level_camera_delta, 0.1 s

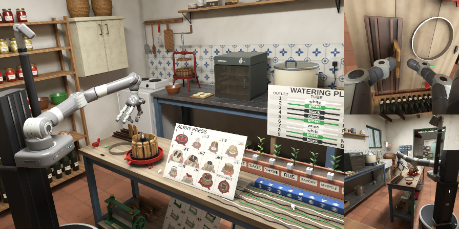R -314 627 1943, -10 99 -12, -65 -15 -75, 22, tips 0 -24 175, 30 118 163, 0 21 178, -30 125 157. Base. Camera 799, -2 30 95, 100 8 0

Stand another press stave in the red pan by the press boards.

R501500503501500499501t500501500i500507494m500500500r500500500 B500500500
